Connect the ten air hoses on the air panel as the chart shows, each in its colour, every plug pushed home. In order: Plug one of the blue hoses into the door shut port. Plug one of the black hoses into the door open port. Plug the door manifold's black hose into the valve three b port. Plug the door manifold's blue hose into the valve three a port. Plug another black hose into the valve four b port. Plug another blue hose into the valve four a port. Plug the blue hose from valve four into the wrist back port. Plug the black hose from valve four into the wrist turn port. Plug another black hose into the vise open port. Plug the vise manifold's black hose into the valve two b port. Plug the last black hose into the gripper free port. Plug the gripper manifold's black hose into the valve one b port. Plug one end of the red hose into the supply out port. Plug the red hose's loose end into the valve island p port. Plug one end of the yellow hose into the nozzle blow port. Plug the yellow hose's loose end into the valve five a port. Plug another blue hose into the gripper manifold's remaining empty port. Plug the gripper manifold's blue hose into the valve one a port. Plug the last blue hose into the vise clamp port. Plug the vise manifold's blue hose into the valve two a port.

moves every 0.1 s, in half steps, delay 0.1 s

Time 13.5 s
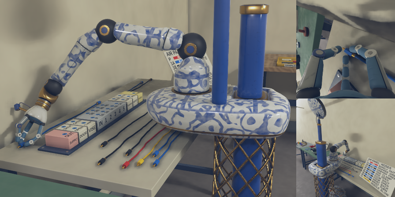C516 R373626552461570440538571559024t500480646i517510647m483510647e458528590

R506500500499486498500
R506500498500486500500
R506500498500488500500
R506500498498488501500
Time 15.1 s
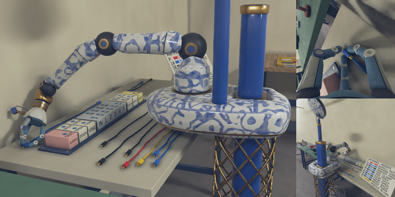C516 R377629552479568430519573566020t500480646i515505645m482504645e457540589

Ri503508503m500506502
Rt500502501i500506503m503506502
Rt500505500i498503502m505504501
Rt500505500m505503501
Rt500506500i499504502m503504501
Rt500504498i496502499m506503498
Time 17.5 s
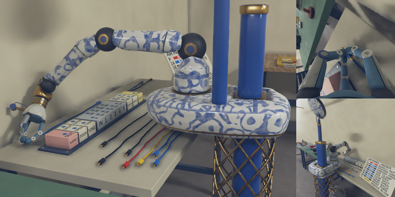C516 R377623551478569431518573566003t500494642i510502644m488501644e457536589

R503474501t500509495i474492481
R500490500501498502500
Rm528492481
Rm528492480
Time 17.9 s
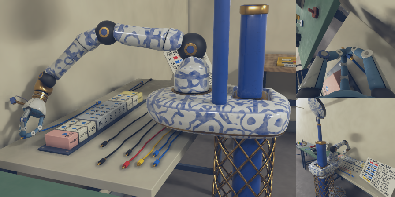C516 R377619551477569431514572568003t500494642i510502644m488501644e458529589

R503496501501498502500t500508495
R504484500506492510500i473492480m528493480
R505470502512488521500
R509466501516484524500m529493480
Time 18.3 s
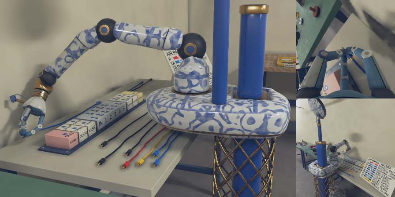C516 R377617551476570433507570571003t500494642i510502644m488501644e458527590

R510466503516482526500t500507496
R509466501517480528500
R510466503519480527500
R512468504518480525500m530494479
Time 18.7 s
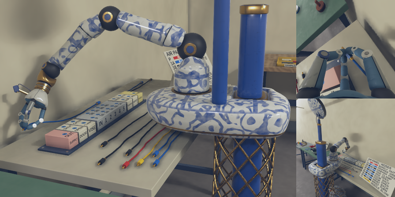C516 R379609552470573438483559579003t500494642i510503644m488501644e462516590

R515470505518480525500i472492479
R519470505518480525500t500506497
R521472505520480524500
R521472505520480524500
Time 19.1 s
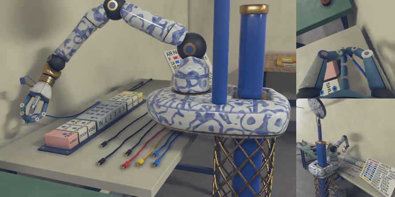C516 R382604553465575443464545582003t500494642i510503644m488501644e467506592

R520472507520480524500m530495479
R520472507521480522500t500505497i473492480m530495480
R521474505521480522500
R521474505521480522500t500505498
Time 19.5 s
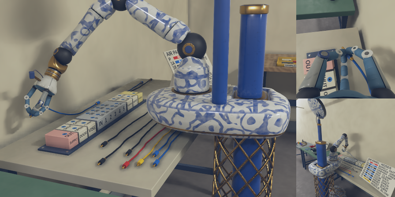C516 R387597555458576451443520580003t500494642i510503644m488501644e473497594

R523476508523480521500t500504498i473491479m530495479
R525482510523478521500
R527488509523478521500i474492480m530496480
R528494513523480521500t500503498
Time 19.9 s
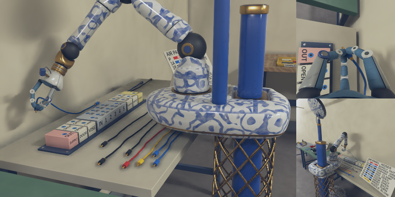C516 R392593557452577457430496571003t500494643i510503644m488501644e479490597

R531500514523480521500t500503499
R531502514524480518500i472491478m530496479
R531502514524480518500m532495477
R532504511524480518500i473491479m531497479
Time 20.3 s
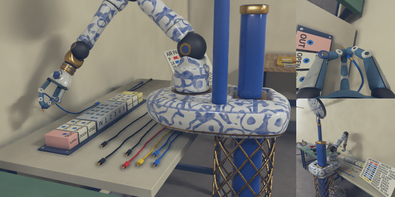C516 R398593560447576464423473557003t500494643i510503644m488501644e484488604

R533504513526480518500t500511492i478490484m524492483
R531504514526480518500i479490485m524492484
R531504514526480518500t500510493
R531504514528480517500t500511493i478490484m525491483
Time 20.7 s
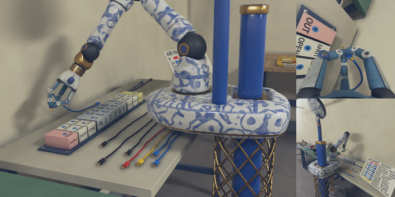C516 R405594563441575470420452538002t500494642i510503644m488501644e489488611

R530504512528480517500t500511492i478489483e514498514
R531504514528480517500m525491482
R532504516527482515500
R530504512527482515500
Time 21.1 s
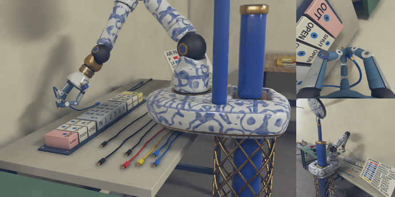C516 R412594566435573477424437514002t500494642i510503644m488501644e492487614

R530506510528482513500
R523514510526484511500
R514522508521488509500
R500534504515492505500
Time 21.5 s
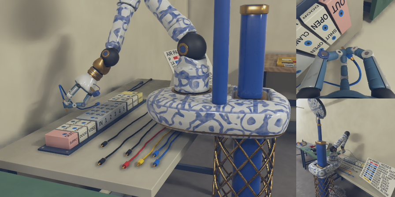C516 R417597568431570482430429491002t500494642i510503644m488501644e493486613

R491542499508496503500
R488540496
R489530498503500501500
R493516498
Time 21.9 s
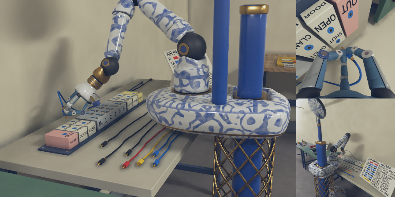C516 R415605568430569484432428485002t500494642i510503644m488501644e486493614

R497504499500500500500
R500500500
hold
hold
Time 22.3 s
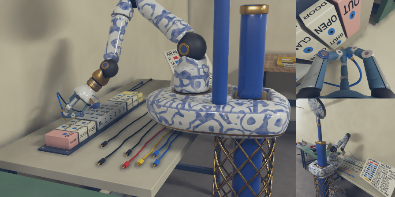C516 R415607568430570484432428485002t500494642i510503644m488501644e484495614

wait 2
R498506501501500502500
R494512500502500506500
R493516498502500506500
R494516500504500505500
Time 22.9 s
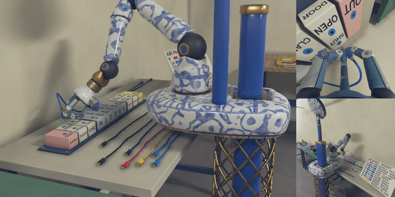C516 R414608568429568485433427484002t500494642i510503644m488501644e483497615

R494516500504500505500
R494514500502500506500e487526510
R496512500e491520510
R500508500e495512504
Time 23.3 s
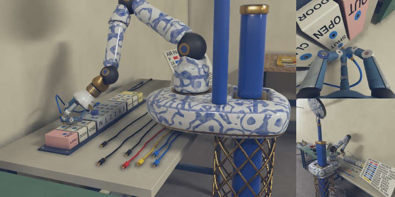C516 R412611568426566486436425483002t500494642i510503644m488501644e480502616

R500506500e496508501
R500506500e496508501
R500506500e496508501
R502506499
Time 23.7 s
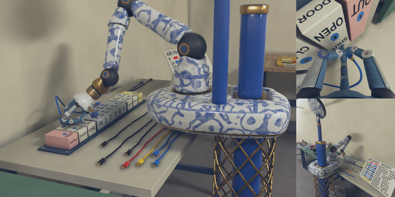C516 R412613568426566486437425483002t500494642i510503644m488501644e479504617

R504506499
hold
R504502499
hold
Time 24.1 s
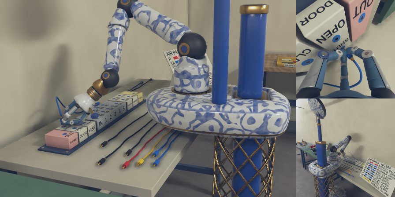C516 R412614568426565486437424483002t500495641i509503644m488501644e478505617

hold
hold
hold
hold
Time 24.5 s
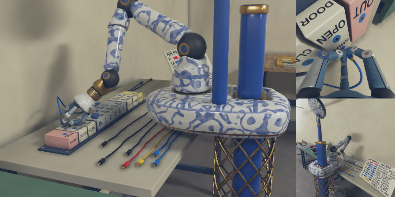C516 R412614568426565486437424483002t500495641i509503643m488501644e478505617

hold
Rt500513491i475488480m528490479
R502504499502500495500t500515489i473487477m530489476
R502508499503500490500t500516489i472486477m531488475
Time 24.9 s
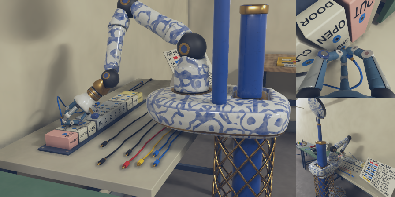C516 R412614568426566486436425483002t500495641i509503643m488501644e478505617

R502510499503500486500
R504510499503500486500
R504512499503500486500
R503514501502500484500
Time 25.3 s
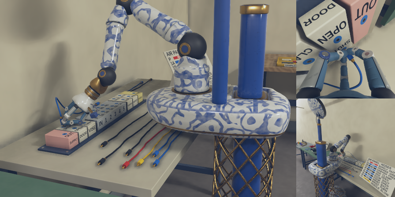C516 R413615568431572488431430481000t500498640i508506643m487500644e478502613

R503514501502500484500t500511492
R501516502503500486500t500511492i473482476m531490476
R503518501t500511493
R503522501500502494500
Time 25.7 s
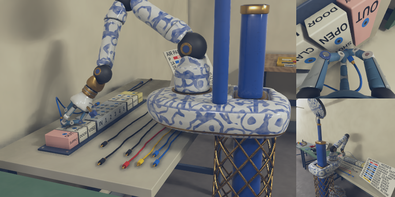C516 R413616568437577489426437479000t500501638i507508643m489499643e477498607

hold
hold
R501518502m530487477
R501514502498500494500t500503497i479484483m523491484
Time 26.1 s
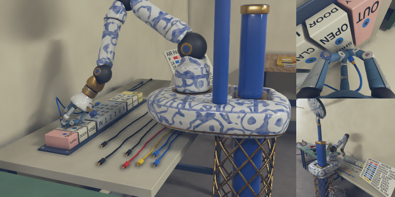C516 R413616568438577489425437479000t500502638i507509644m489500643e477498606

R499508503499500492500t500490504i495494496m507500496
R497500503498502488500t500479508i509502502m493508503
R495494504499502487500t500479508i512503503m492511504
R494486502500502489500t500484506i513505504
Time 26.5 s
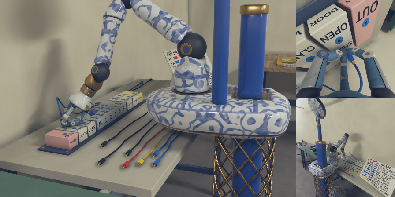C516 R413616568442581489422441480007t500492642i511507644m487502644e478496604

R496484501500502489500t500486505i508503502m495508502
R496484501498500488500t500488504i502501501
R494484502498500490500t500490503i499500500m500501500
R494484502501502491500
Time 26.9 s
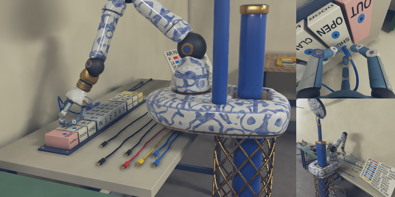C516 R412612568448585488417447480030t500477647i520511647m480511647e480490598

R496488500t500502500
R499494498499500498500t500505499
hold
hold
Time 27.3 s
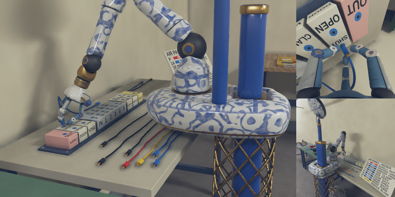C516 R412610568451586489416450481028t500477647i519511647m481511647e481487593

Rt500504500i497498500m503498500
Rt500506500i495497500m504497500
Rt500506500i495497500m505497500
Rt500506500i495497500m505497500
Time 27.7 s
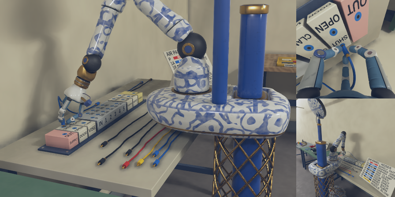C516 R412610568451586489416450481022t500481647i517510647m483510647e481487593

Rt500506500i495497500m505497500
Rt500506499i495497499m500500499
Rt500505497i493496496m508496496
Rt500513492i483490488m519489488
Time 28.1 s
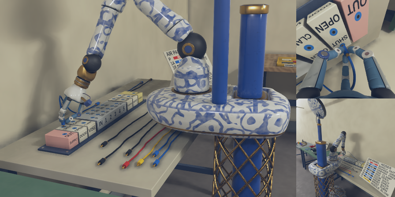C516 R412610568451586489416450481013t500488647i513507648m485508647e481487593

Rt500514491i480489486m522488486
Rt500515491i479489486m522488486
Rt500515491m523488485
hold
Ri479489486
hold
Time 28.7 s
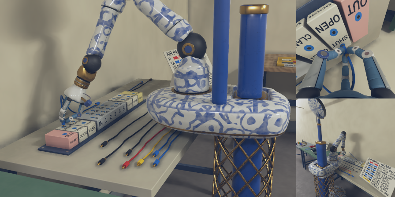C516 R412610568451586489416450481009t500489645i511505646m487506646e481487593

hold
hold
hold
Ri478490486m523489485
R500496500
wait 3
R500500500t500516491i479489485m522488485
R501504502
R503508501
R502512499t500517490i477488484m524487484
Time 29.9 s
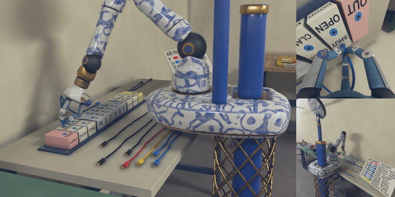C516 R412610568451586489416450481009t500489645i511506646m487506646e481487593

R502516499t500519489i475486482m526485481
R503518501501500497500t500521487i472485479m529484478
R504520500500500496500t500521486i471483477m530483476
R503522501t500520487
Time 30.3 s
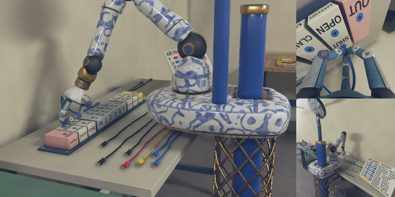C516 R412612568451586489416450481008t500491644i511507646m488508646e480488594

R503522501m529481477
R503520501
hold
hold
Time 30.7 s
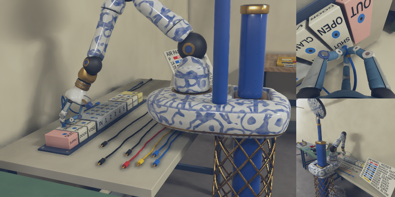C516 R412613568451586489416450481008t500493644i512508646m489510646e479488594

R499518498
R497518497
R497518497
hold
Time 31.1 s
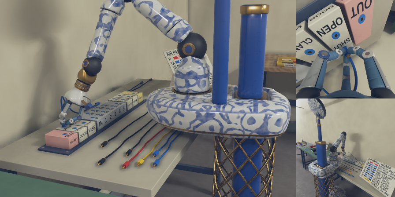C516 R412613568452587489415450481008t500493644i512507646m489510646e479489593

R499514498
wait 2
R497508499t500510495i484491491m516489491
R497500499t500499500i499500500m501500500
R500492500i500501500m499500500
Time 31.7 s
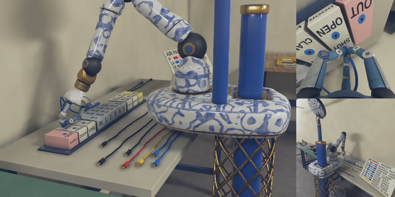C516 R412613568452587489415450481008t500492644i512507646m489510646e479489593

R502486499t500499499i501501499m499501499
R509478501t500499499i501501499m499501499
R519474504499500498500t500499499i501501499m499501499
R526474507500500496500t500495501i502501500m498501500
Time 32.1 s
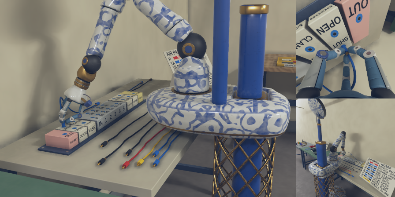C516 R413610568452587489415451481012t500490644i514508646m487511646e481486591

R531474509503500490500t500494502i502501501m497500501
R535474508504500483500t500494502i502501501m497499501
R534470506506500476500t500495502
R536470503506500476500
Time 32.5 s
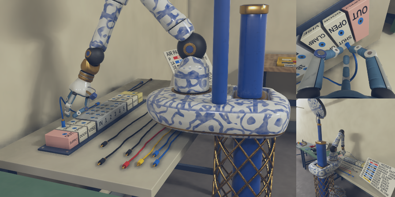C516 R419605570458590490412457480020t500484645i516509646m484511646e487479584

R540472497507500478500
R545482493506502483500i501500500
R541490490505502490500
R527496492
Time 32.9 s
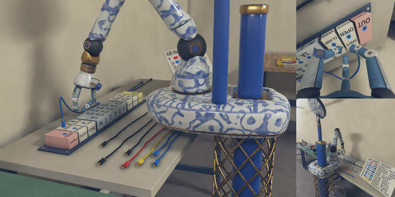C516 R429599569472596493407471479022t500481647i517510647m483510646e494474567

hold
hold
hold
hold
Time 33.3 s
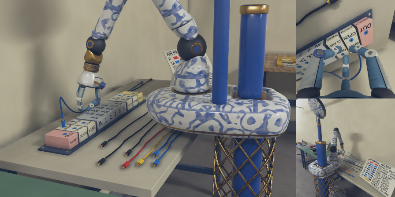C516 R432599568474596494406473479023t500481647i517510647m483510646e496473565

hold
B500498500
B500491500
R501500502 B499481500
B497472500
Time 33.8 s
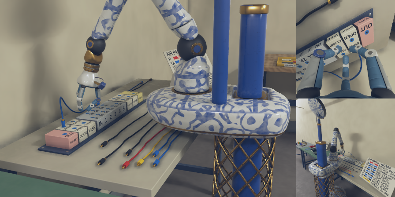C516 R432599569474596494406474479023t500481647i517510647m483510646e496473566

B497464500
B497457500
B496451499
B496447499
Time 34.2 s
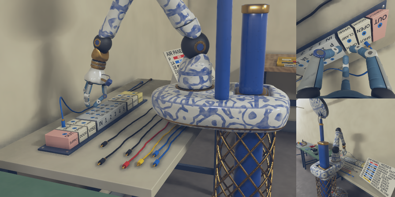C516 R438599583474596494406474479023t500481647i517510647m483510646e501473581

B496446500
B496448500
B496450500
B496454499
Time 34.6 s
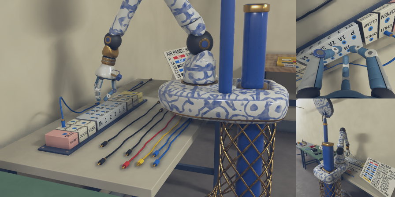C516 R445599605474596494406473479023t500481647i517510647m483510646e509473602

B496460499
B497468500
B499477500
B499487500
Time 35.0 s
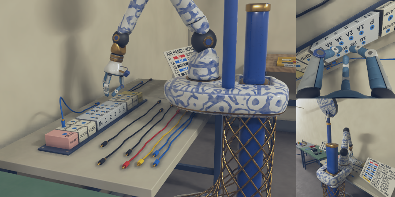C516 R452599622474596494406473479023t500481647i517510647m483510646e515473619

hold
hold
hold
hold
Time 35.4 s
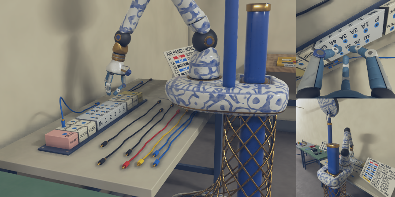C516 R453599625474596494406473479023t500481647i517510647m483510646e516473622

hold
hold
R509500486492508497500
R518502469486518492500
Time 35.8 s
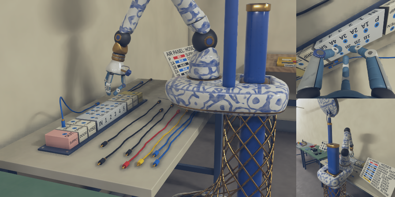C516 R453599625474596494406473479023t500481647i517510647m483510646e516473622

R523506461484524491500
R524506458481528490500
R524506463479528489500
R523504465479528489500
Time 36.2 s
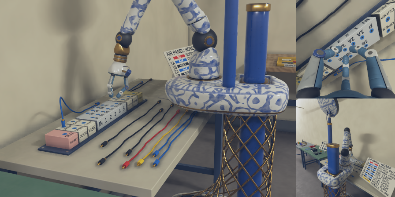C516 R458600617478597487402478498023t500481647i517510647m483510646e517472621

R521504466480530488500
R517504467482530488500
R514504469480530488500
R510504470480530488500
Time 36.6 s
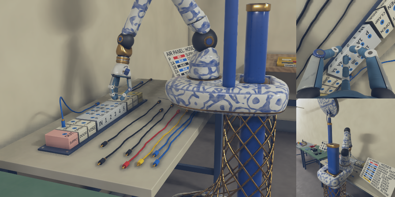C516 R462601609482596477403488523023t500481647i517510647m483510646e517473622

R505502470481532490500
R499502470483530489500
R495502470483530489500
R493502471483530489500
